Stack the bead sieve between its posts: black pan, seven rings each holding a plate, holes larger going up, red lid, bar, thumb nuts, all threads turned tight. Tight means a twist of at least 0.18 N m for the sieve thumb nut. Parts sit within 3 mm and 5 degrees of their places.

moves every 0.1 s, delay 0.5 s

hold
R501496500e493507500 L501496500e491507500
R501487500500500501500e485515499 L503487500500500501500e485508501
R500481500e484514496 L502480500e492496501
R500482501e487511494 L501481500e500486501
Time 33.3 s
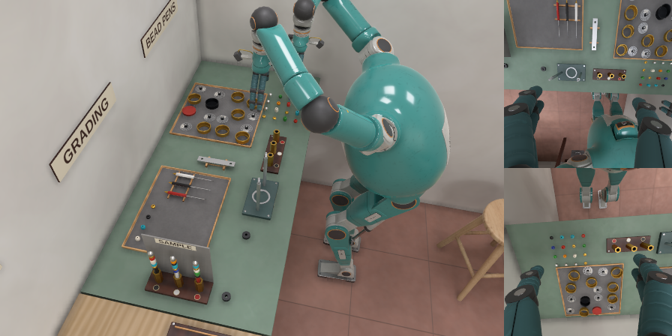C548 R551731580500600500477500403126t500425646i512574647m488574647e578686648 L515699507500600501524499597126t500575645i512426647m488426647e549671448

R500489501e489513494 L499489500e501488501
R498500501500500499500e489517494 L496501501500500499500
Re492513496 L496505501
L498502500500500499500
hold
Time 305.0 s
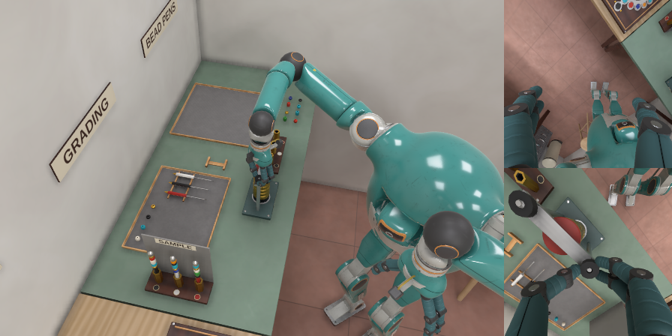C548 R514757467500600500552500415019t500482644i512518645m488517646e540699537 L581692338499600501446499584126t500575645i512426647m488426647e644669319

R501501500500552500500
R501501500500552500500
R500502500500552500500e501497501
R500501499500552500500
R500501499500552500500
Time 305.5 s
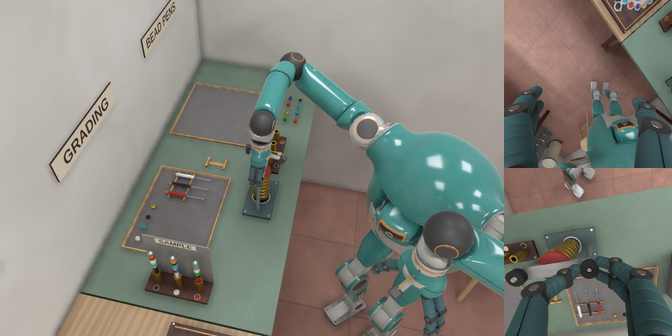C548 R514757467500600500451500413019t500482644i512518645m488517646e540699537 L581692338499600501446499584126t500575645i512426647m488426647e644669319

R500502500500552500500
R500501500500552500500
R500501499500552500500
R500501499499551500500
R499501500499551500500
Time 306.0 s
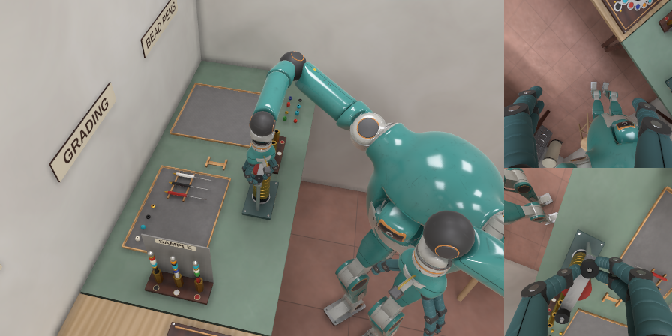C548 R515757467500600500402500481019t500482644i512518646m488517646e540698537 L581691338499600501446499584126t500575645i512426647m488426647e644669319

R499501500500551500500
R499501500500552500500
R499501500500548500500
R500501500500530500500
R500501500500511500500
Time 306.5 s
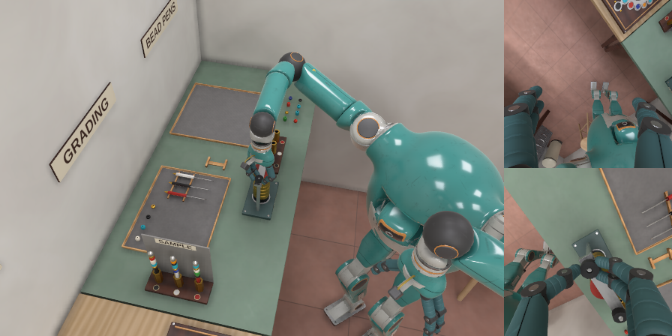C548 R514757466500600500429500570019t500482644i512518646m488517646e540698537 L581692338499600501446499584126t500575645i512426647m488426647e644669319

hold
hold
Rt500508497i500495499m500493498
Rt500503499i500498499m500498499
Rt500499500i500501500m500501500
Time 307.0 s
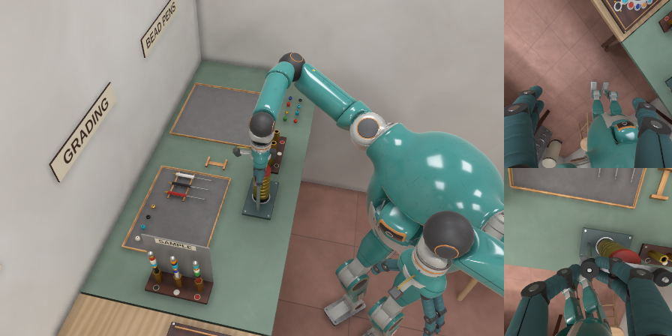C548 R514757466500600500504500600019t500482644i512518646m488517646e540699537 L581692338499600501446499584126t500575645i512426647m488426647e644669319

Rt500498500i500502500m500502500
Rt500497500i500503500m500502500
Rt500498500i500502500m500502500
R500500500500496500500i500501500
R500499500500477500500t500499500i500501500m500502500
R501499500500457500500t500498501i500501501
R501500500500447500500i500502501m500502501
R500500501501445500500e501497500
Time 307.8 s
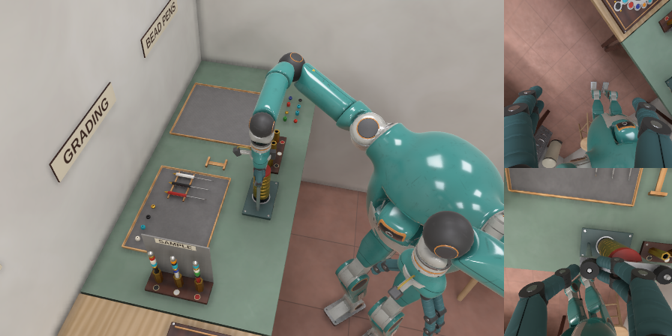C548 R514757466500600500505500600024t500479645i512521646m488520646e540699537 L581692338499600501446499584126t500575645i512426647m488426647e644669319

R500500501501445500500t500499500
R500500500500445500500
R501500501500445499500
R500500501500445499500
R500500501500445500500
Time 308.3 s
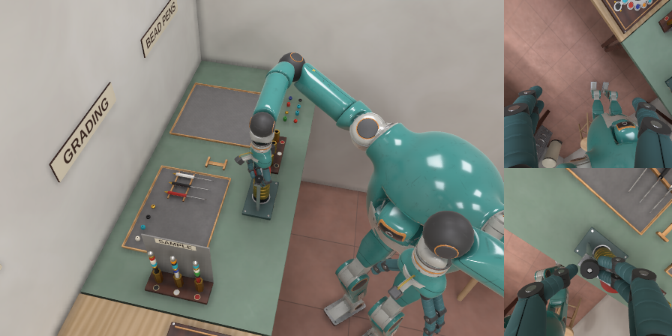C548 R514757466500600500445500583029t500476645i512523646m488523646e540699537 L581692338499600501446499584126t500575645i512426647m488426647e644669319

R500500501500445500500
R500500501500446500500
R499500501500445500500
R499500500501445500500
R499500500501445500500
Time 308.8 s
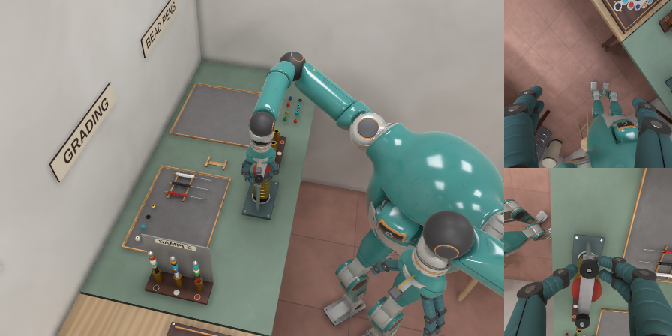C548 R514757467500600500400500495030t500476645i512523647m488523647e540698537 L581692338499600501446499584126t500575645i512426647m488426647e644669319

R499500500500445500500
R499499500500446500500
R500499500500445500500
R500500500500445500500
R499500500501445500500e500498500
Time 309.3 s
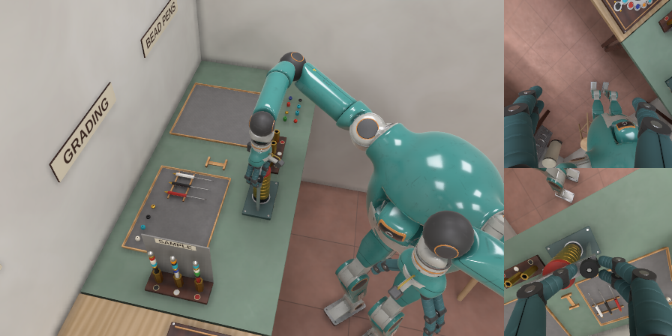C548 R514757467500600500462500408030t500476645i512523647m488523647e540699537 L581692338499600501446499584126t500575645i512426647m488426647e644669319

R499500500501445500500
R499500499500445500500
R500501499500445499500
R500500499500445500500
R500500499501445500500
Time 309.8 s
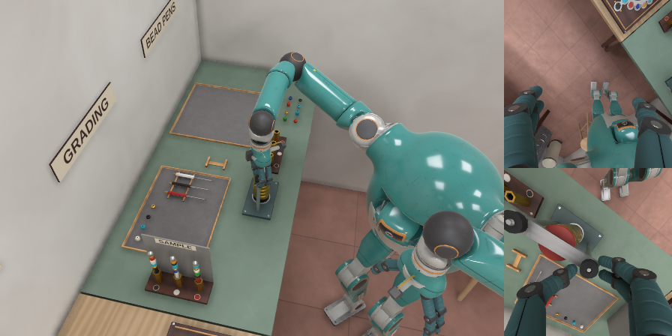C548 R514757467500600500559500419030t500476645i512523647m488523647e540699537 L581692338499600501446499584126t500575645i512426647m488426647e644669319

R500499500501445500500
R500499499500445500500
R501500500500445500500
R501500499500449500500
R500500500500468500500
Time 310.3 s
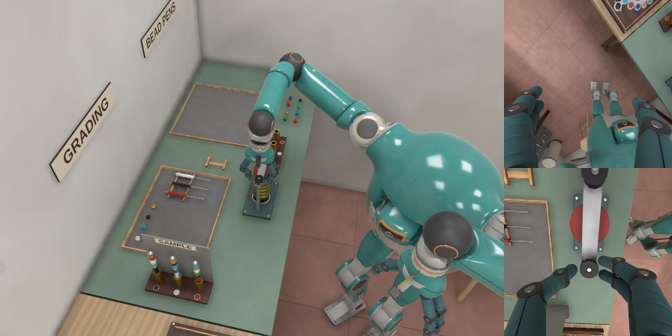C548 R513757467500600500600500499030t500476645i512523647m488523647e540699537 L581692338499600501446499584126t500575645i512426647m488426647e644669319

hold
R500500500
R500500500500500500500
hold
hold
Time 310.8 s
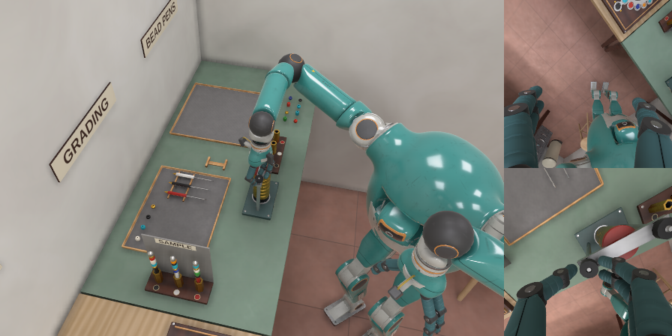C548 R514757466500600500558500582030t500476645i512523647m488523647e540700537 L581692338499600501446499584126t500575645i512426647m488426647e644669319

Rt500504500i500496500m500495500
Rt500505500i500495500m500494500
Ri500495500m500494500
Rt500505500i500495500m500494500
Rt500501500i500498500m500498499
Rt500512496i500491497m500490496
Rt500524488i500482492m500480491
Rt500531482i500476488m500474488
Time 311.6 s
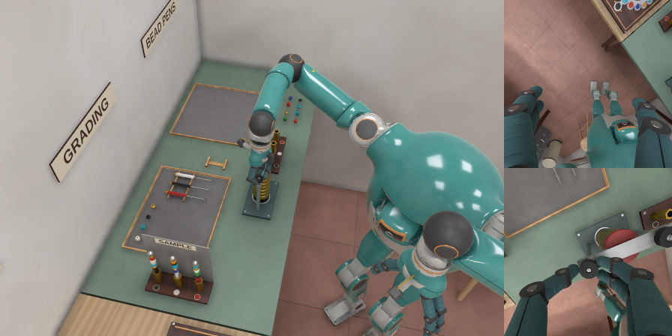C548 R514757466500600500554500584023t500479645i512519647m488519647e540700537 L581692338499600501446499584126t500575645i512426647m488426647e644669319

R500500500500504500500t500530483i500477489
R500499500500523500500t500531483i500476489m500474488
R500499500500543500500e501496500
R500499501500553500500
R500499501500555501500
R500499501500555501500
R500499501499555500500
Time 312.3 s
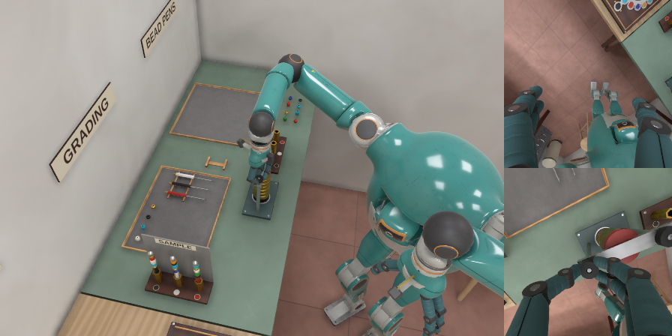C548 R514757466500600500560500580015t500483644i512516646m488516646e539700537 L581692338499600501446499584126t500575645i512426647m488426647e644669319

R500499501499555500500
R500499500500555500500
R500499500500554501500
R501499500500554501500t500528484i500478490m500475488
R501499500500555500500t500529484i500477490
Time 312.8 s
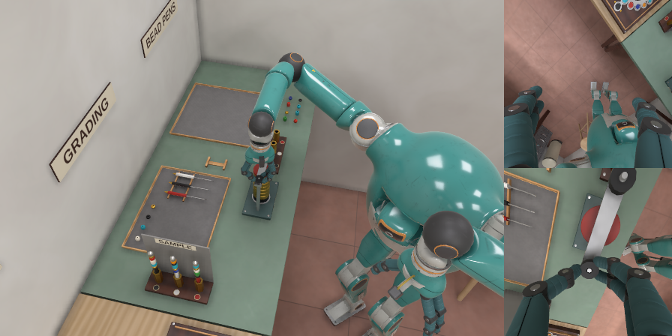C548 R514757467500600500600500495015t500483644i512515646m488516646e540699537 L581692338499600501446499584126t500575645i512426647m488426647e644669319

R500499500500555500500i500478490
R500499500500555500500t500523489i500482493m500480492
R500499500500555500500
R500499500500555500500t500526486i500479491m500477490
R500500500500555501500t500529484i500477489m500474488
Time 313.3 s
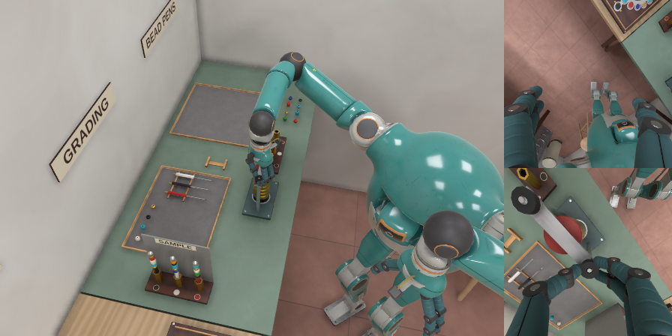C548 R514757467500600500556500417015t500483644i512516646m488516646e540699537 L581692338499600501446499584126t500575645i512426647m488426647e644669319

R500499500500555501500t500531482i500476488m500473487
R500499500500555500500i500476489
R500499500500555500500e500497499
R500499500500554500500
R499499500500555500500
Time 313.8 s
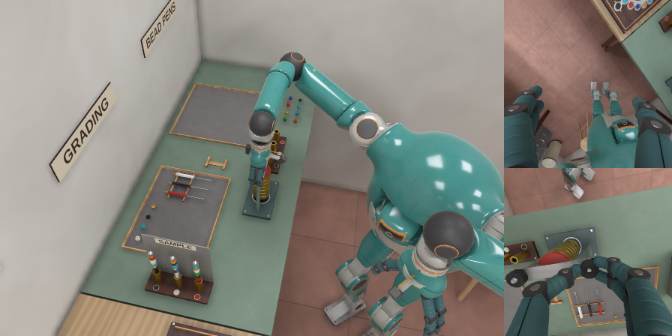C548 R514757467500600500449500414015t500483644i512516646m488516646e540699537 L581692338499600501446499584126t500575645i512426647m488426647e644669319

R499499500500556500500
R499499500500555500500
R499499500500555500500
R499499500500555500500
R499499500500555501500
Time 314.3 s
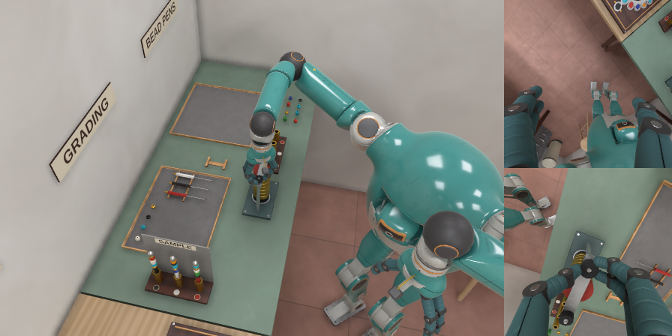C548 R514757467500600500401500488015t500483644i512516646m488516646e540698537 L581691338499600501446499584126t500575645i512426647m488426647e644669319

R499499500500555501500
R500499500499551500500
R500499500499532500500
hold
R500499500500502500500
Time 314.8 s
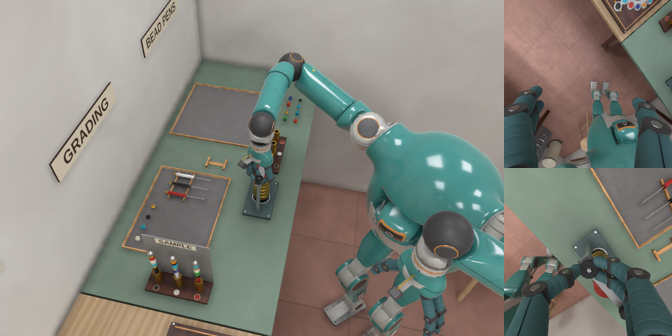C548 R514757466500600500448500585015t500483644i512515646m488516646e540699537 L581692338499600501446499584126t500575645i512426647m488426647e644669319

hold
hold
hold
hold
hold
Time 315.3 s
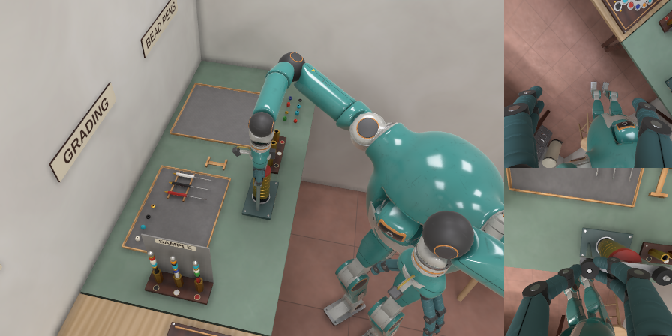C548 R514757466500600500504500600015t500483644i512515646m488516646e540699537 L581692338499600501446499584126t500575645i512426647m488426647e644669319

R500498500
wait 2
Rt500516493i500488496m500486495
Rt500499500i500499500m500499500
Rt500499500i500501500m500501500
Rt500498500i500502500m500502500
Rt500498499i500503499m500503499
Rt500497499i500503499m500503499
Rt500498500
Ri500502500m500502500
R501500501500487500500m500502500
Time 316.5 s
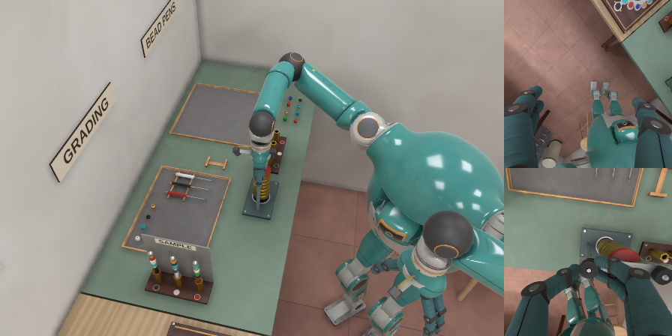C548 R514757466500600500505500600020t500480645i512518647m488518647e540699537 L581692338499600501446499584126t500575645i512426647m488426647e644669319

R501500501500466500500t500499501i500502501
R501500500501451500500t500498501
R501501500501446500500
R501501500500445500500i500501500m500501500e501497499
R500500501500445500500
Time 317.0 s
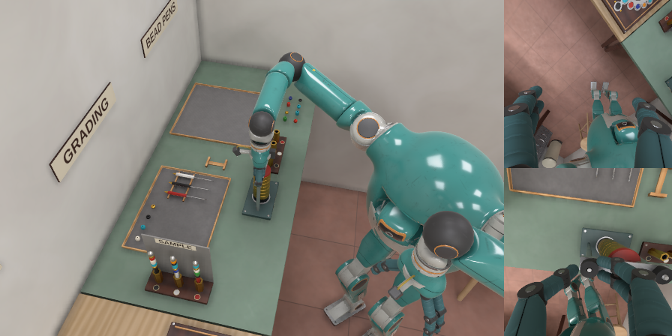C548 R514757466500600500502500600026t500478645i512521646m488521646e540699537 L581692338499600501446499584126t500575645i512426647m488426647e644669319

R500499501500445500500
R500500501500446499500
R500500501500445500500
R500500501500445500500
R500500501501445500500
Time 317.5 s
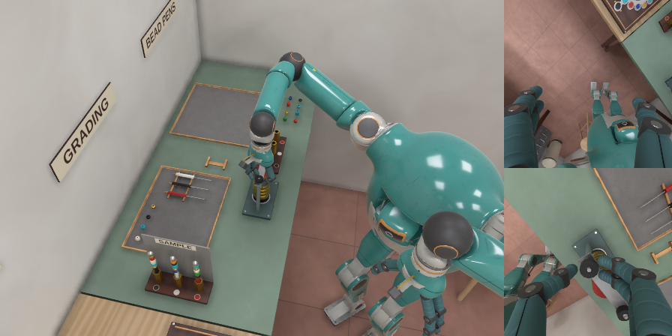C548 R514757466500600500415500553029t500476646i512523646m488523646e540698537 L581692338499600501446499584126t500575645i512426647m488426647e644669319

R499500500501445500500
R499500500500445500500
R500500500500445500500
R500500501500445500500
R499500501501445500500
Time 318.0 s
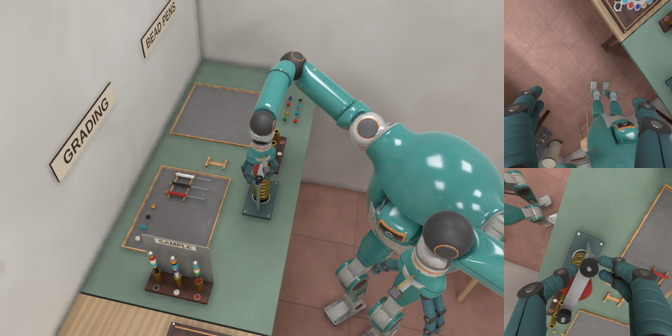C548 R514757467500600500406500465030t500476646i512523646m488523646e541698537 L581692338499600501446499584126t500575645i512426647m488426647e644669319

R499500500501445500500
R499500499500445500500
R499500499500445499500e500497499
R500500500501446500500
R500499500500445500500
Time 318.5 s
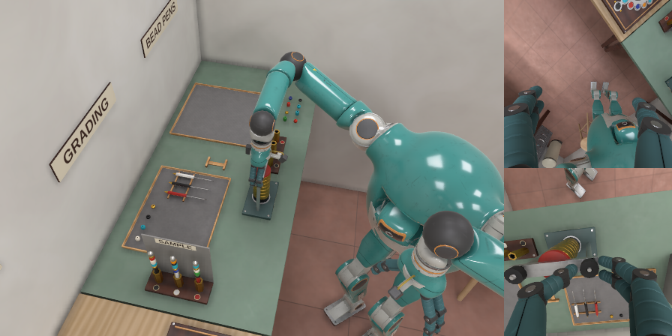C548 R514757467500600500482500402030t500476646i512523646m488523646e541699537 L581692338499600501446499584126t500575645i512426647m488426647e644669319

R500500500500445500500
R499500499500445500500
R500500499501445500500
R500500499501445500500
R500500499500445500500
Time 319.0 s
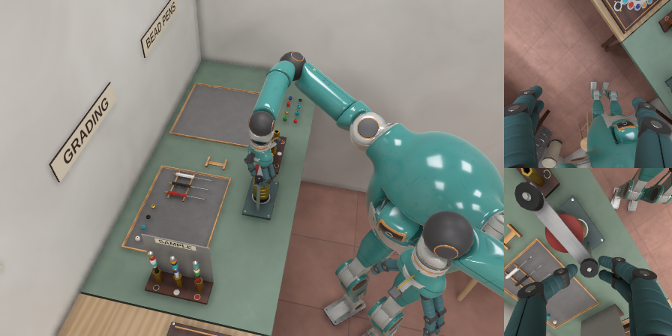C548 R514757467500600500575500434030t500476646i512523646m488523646e540698537 L581692338499600501446499584126t500575645i512426647m488426647e644669319

R500500499500445500500
R501500500500445500500
R501500500500458500500
R500500500500479500500
hold
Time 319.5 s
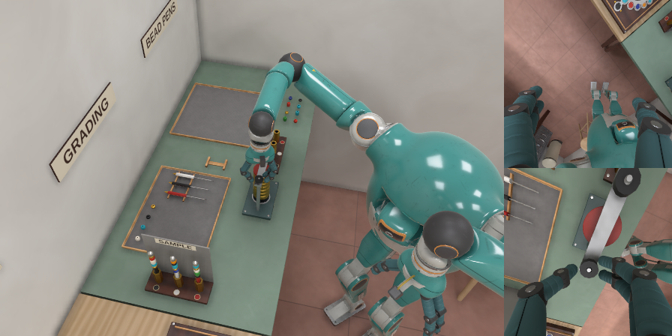C548 R514757467500600500595500530030t500476646i512523646m488523646e540699537 L581692338499600501446499584126t500575645i512426647m488426647e644669319

hold
hold
hold
hold
R500501500
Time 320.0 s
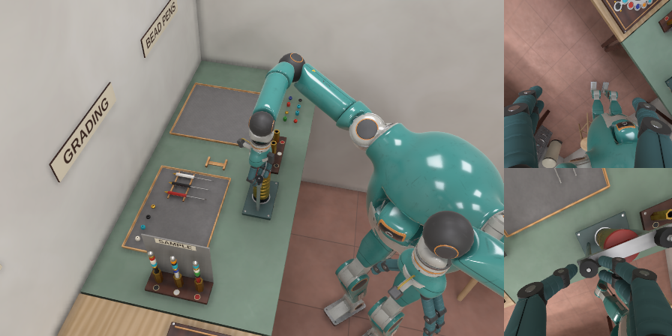C548 R514757466500600500553500585030t500476646i512523646m488523646e540699537 L581692338499600501446499584126t500575645i512426647m488426647e644669319

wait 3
Rt500505500i500495500m500492500
Rm500491500
Rt500505500m500496500
Rt500505500i500495500m500501500
Rt500500499i500495500
Rt500512495i500492497m500489496
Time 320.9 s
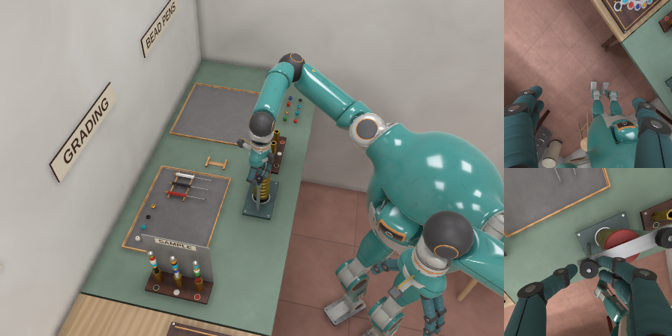C548 R514757466500600500554500584028t500477646i512522646m488522646e540699537 L581692338499600501446499584126t500575645i512426647m488426647e644669319

Rt500522490i500485494m500480493
Rt500521491m500482494
R500499500500512500500t500523489i500484493m500481493
R500499500500534500500
R500500501500550500500
R500500501500554500500
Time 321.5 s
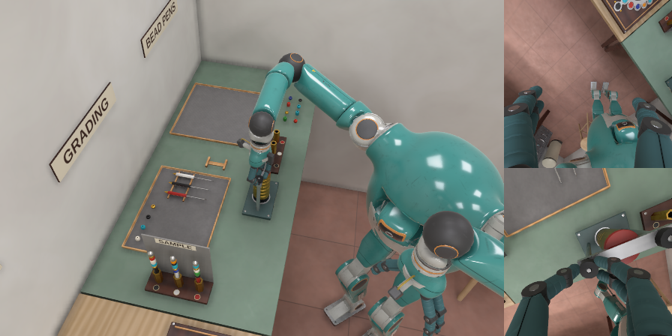C548 R514757466500600500554500584018t500482645i512516646m488518646e540700537 L581692338499600501446499584126t500575645i512426647m488426647e644669319

R500499501500555500500
R500499501500555500500
R500499501500555501500
R500499501500555501500
R500499501499555500500e502496500
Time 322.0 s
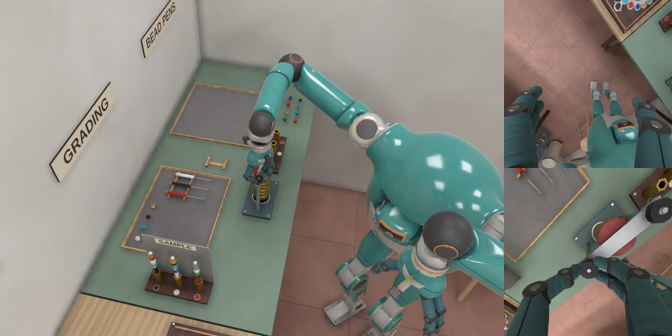C548 R514757467500600500589500545016t500483645i512515646m488517646e540700537 L581692338499600501446499584126t500575645i512426647m488426647e644669319

R500499501499556500500
R500499500500555500500
R500500500500555500500t500525487i500482492m500478491
R500500500500555500500t500524488m500479491
R500499500500555500500t500525487
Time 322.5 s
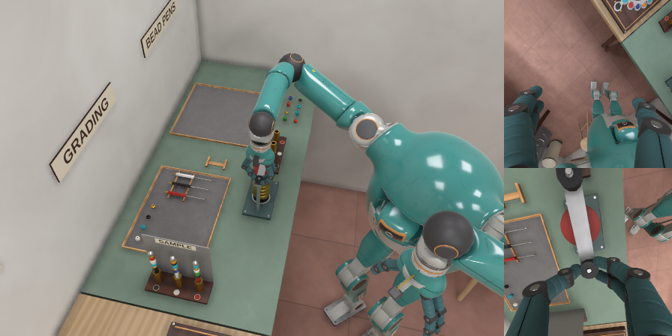C548 R514757467500600500585500447016t500483645i512515646m488517646e540699537 L581692338499600501446499584126t500575645i512426647m488426647e644669319

R500499500500555500500t500528485i500479490m500476489
R500499500500555501500t500531483i500477489m500474488
R500499500500555501500
R500499500500555500500
R500499500500555500500t500530483
